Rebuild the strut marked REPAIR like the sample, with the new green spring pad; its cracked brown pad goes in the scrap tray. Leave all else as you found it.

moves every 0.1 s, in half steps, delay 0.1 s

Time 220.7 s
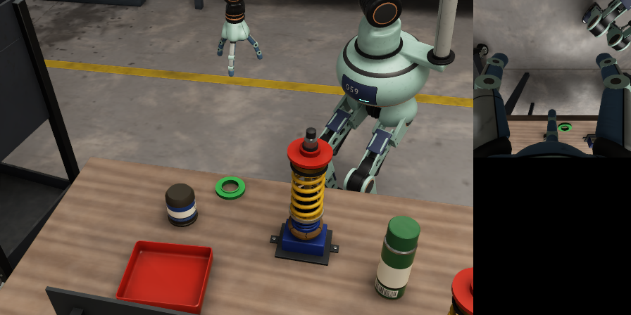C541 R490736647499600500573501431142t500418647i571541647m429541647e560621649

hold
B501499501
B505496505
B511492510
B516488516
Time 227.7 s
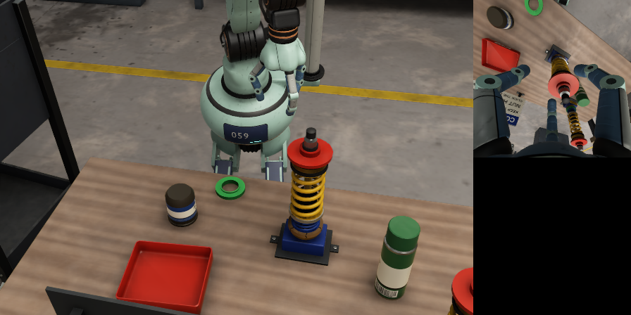C541 R520670490500600500597500477078t500453647i541523647m459523647e501611575

R548498441500504500500t500512500
R550508439500504500500t500512500i489494500m511494500
R548516443500504500500t500509500i492496500m508496500
R535520458t500513496i483490494m517490494
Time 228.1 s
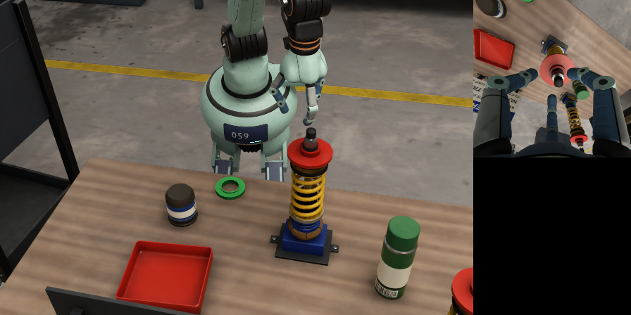C541 R530672478500600501597501474048t500468647i528516647m472516647e507619560

R522518472t500504500i496498500m504498500
R509510487t500514495i483490492m517490492
Rt500527486i469482478m531482478
Rt500504499i494497498m506497498
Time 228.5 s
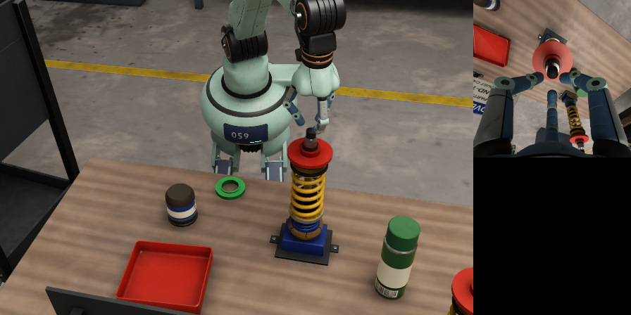C541 R534674474500600501597501474020t500480643i515509642m485509642e509622556

Rt500487506i515508508m485508508
hold
hold
hold
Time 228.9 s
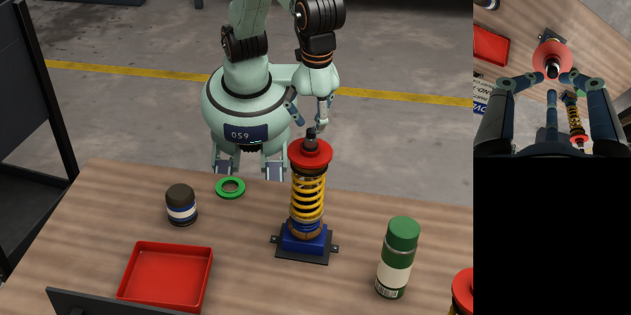C541 R533674474500600500597500474034t500474647i522512646m478512646e509622556

hold
R498510504
R498522506
R498528504
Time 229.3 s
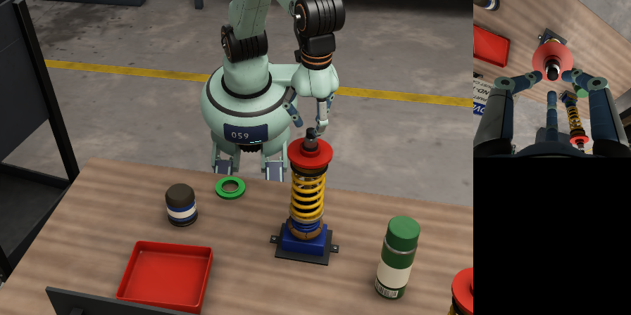C541 R533676474500600500597500474037t500473647i523513647m477513647e509622557

R500530502t500505500i496498500m504498500
R500528500t500512495i485492493m515492493
R500522500t500504500i497498500m503498500
R500512500t500514494i482490491m518490491
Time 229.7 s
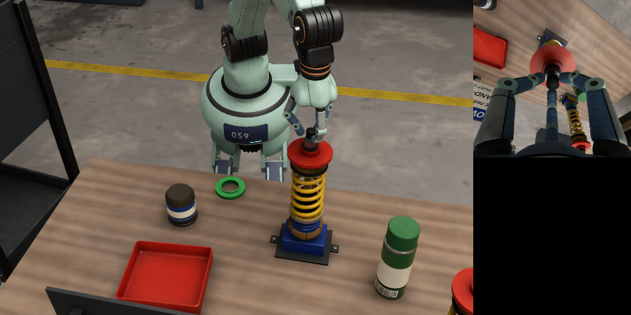C541 R533682475500600501597500474021t500481644i516509644m485509644e508621558

Rt500517492i478487487m520489488
Rt500513493i482490489m516491490
Rt500513494i482489489m515492491
Rt500522487i471482477m526486480
Rt500527482i465479469m532483472
Rt500528482m532483472
Rt500527482i465478469
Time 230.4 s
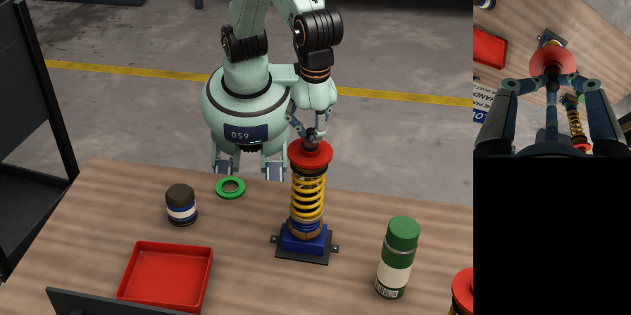C541 R533683475500600500597500474014t500485644i514509644m489506643e508621558

hold
Ri465477468
hold
R500492500
R500484500
R500478500t500529480i464476465m534484470
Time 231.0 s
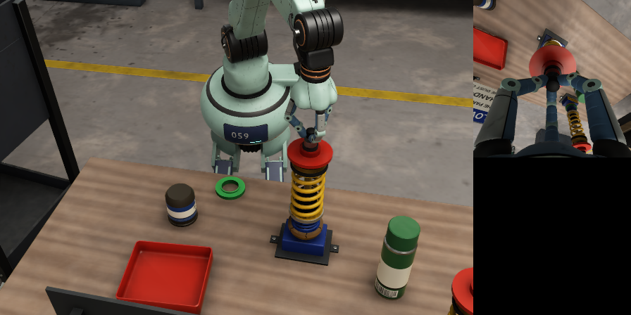C541 R533682475500600500597500474014t500485644i514509644m489505642e508621558

R500482500t500527482i466477468m532486474
R500482500
R500480500
R500478500
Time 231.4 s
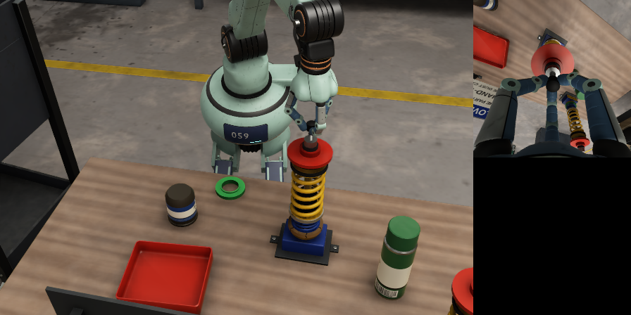C541 R533677475500600500597500474014t500485644i515509644m489506642e508621558

R500480500
R500488500
hold
hold
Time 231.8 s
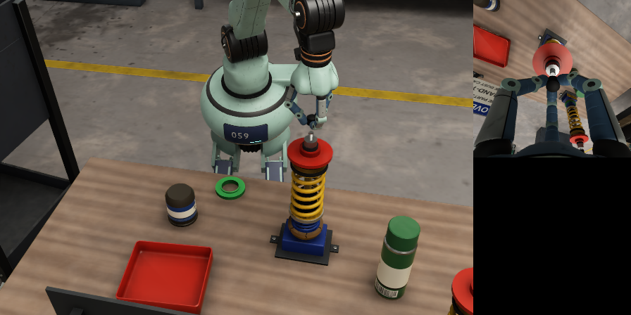C541 R533674475500600500597500474014t500485644i515509644m489506642e508621557

hold
Ri465476467
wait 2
R508498505t500523486i470479475m526489481
R521498515t500517491i475483482m519492488
